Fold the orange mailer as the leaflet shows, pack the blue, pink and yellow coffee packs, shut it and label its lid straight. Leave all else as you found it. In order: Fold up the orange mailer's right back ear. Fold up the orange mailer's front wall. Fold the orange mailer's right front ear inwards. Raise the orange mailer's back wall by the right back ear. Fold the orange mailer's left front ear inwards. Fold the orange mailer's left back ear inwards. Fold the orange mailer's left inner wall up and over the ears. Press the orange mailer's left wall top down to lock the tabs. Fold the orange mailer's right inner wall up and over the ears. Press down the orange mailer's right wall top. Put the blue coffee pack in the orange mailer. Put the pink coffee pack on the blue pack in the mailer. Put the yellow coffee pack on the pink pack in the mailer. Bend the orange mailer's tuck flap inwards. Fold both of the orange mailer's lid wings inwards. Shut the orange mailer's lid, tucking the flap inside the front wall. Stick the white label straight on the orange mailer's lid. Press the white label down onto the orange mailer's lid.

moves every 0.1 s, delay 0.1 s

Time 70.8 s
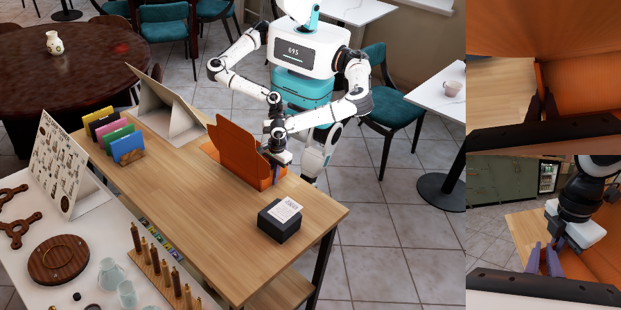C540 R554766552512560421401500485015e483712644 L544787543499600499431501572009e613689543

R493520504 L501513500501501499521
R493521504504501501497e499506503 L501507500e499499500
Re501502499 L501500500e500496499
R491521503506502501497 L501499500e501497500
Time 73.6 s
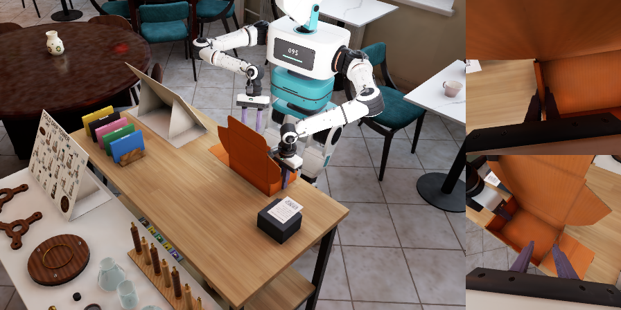C540 R519757582494591460410512542052e468695660 L554786535500600500434500575009e621688542

R481499520512512496500e496494507 L505500496
R490499511507507498500 L503500498500500499521
R496501505504503499500
R498501502
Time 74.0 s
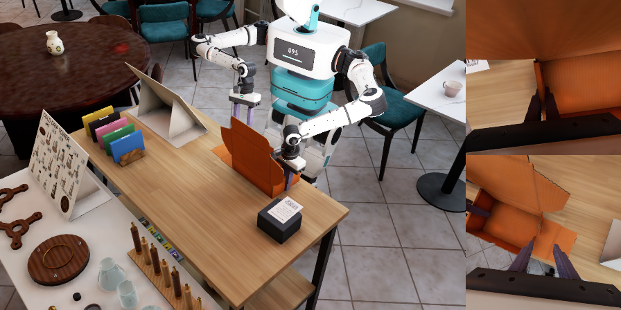C540 R512757590494597476419510557052e466692663 L556786533500600500435500576009e624688542

hold
R500500500
R500500499500501500500
hold
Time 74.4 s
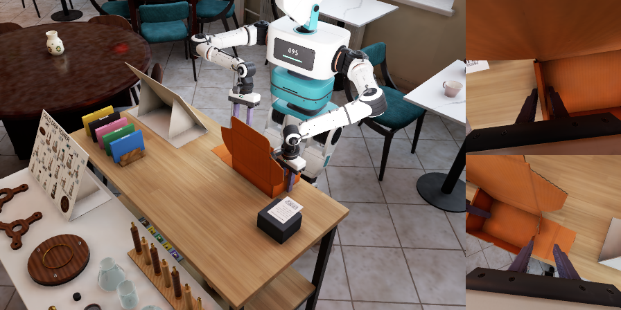C540 R512757590494597477419509558052e466692663 L556786533500600500435500576030e624688542

hold
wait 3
R501500501
L501500501
hold
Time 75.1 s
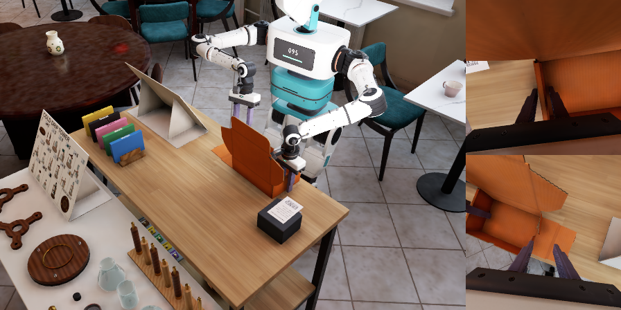C540 R512757590494597477419509558052e467692663 L556786534500600500435500576030e624688542

L500500500
hold
R497502503501500500500 L500498500
R482508518505504499500 L500489500
R465515534509509498500 L499478500e505486501
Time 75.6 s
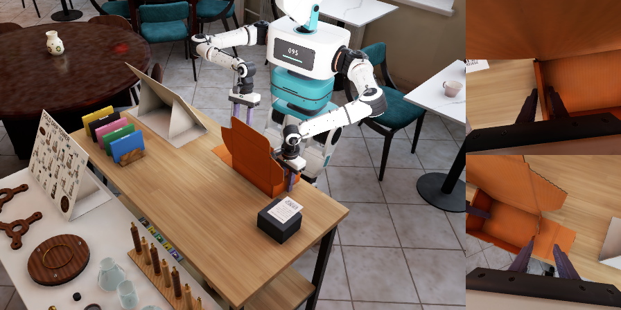C540 R511757591494597477419509558052e466692663 L556786534500600500435500576030e624688542

R456519541511511497500 L499467501
R457521541512510497500 L498460503501500501470
R461526538511510498500e493506528 L488460513506500505500
R466533533510509499500e495509524 L478468526511500509500
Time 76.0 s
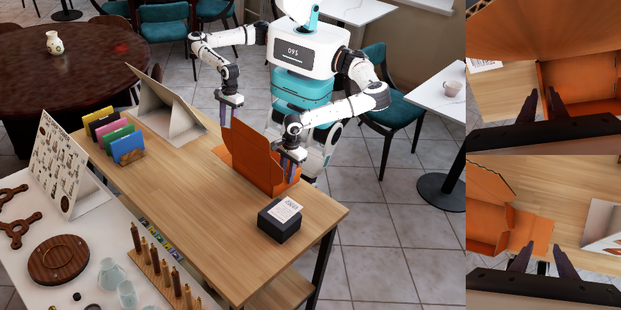C540 R494765607496600493429502570052e461695678 L555772534499600500435499576030e627681542

R479545521506505499500e499516512 L469494537515500513500
R492552508 L466524540517500515500
R498538501 L476547527513500510500
R500517499 L488555512506500505500e488529499
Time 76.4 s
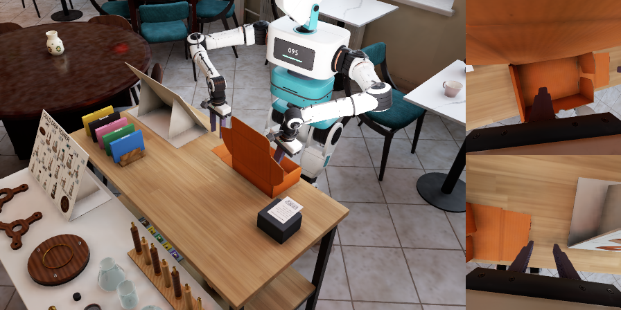C540 R485786617498600503435497576052e461703684 L542771550480595523438470573000e627689541

R500506499 L496541505
R500504500 L500521502
R500505500 L500512500
L500510500
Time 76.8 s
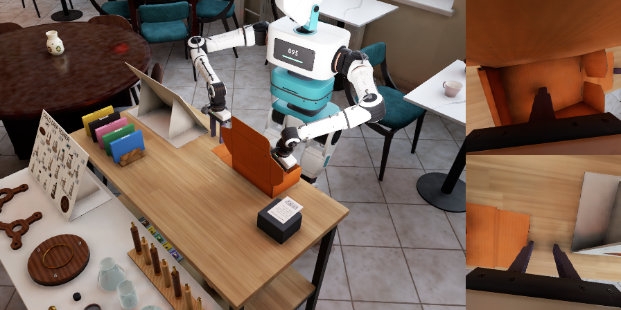C540 R485788617498600502435497576052e461704684 L540785552478594526439466572000e624694541

L499507500
hold
hold
R502503498
R504501495
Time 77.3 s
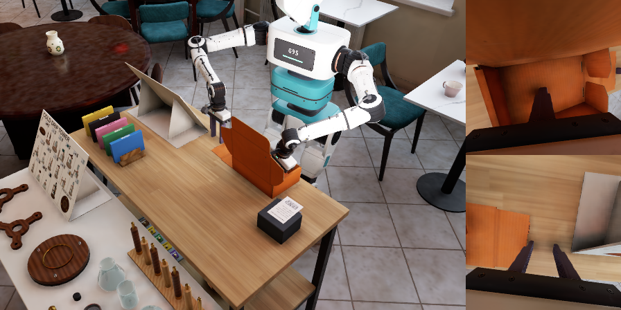C540 R485788617498600501435498576052e461704684 L540787552478594525439466572000e624695542

R506501492
R506501492
R504498494
R503495495
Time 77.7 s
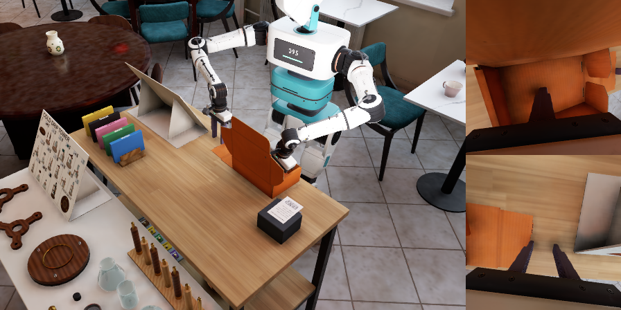C540 R486788615497600503435496576051e461704682 L540787552478594525439466572000e624695542

R504489494
R505484494
R506480493499499499500e500488495
R507477491 L500506501
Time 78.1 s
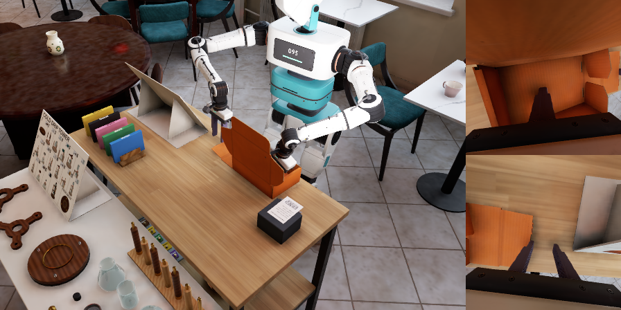C540 R486784615497600503435495576051e461703681 L540787552478594525439467572000e624695542

R509477489497500498500
R511479488496500497500
R512484486494499495500
R514489484492499493500
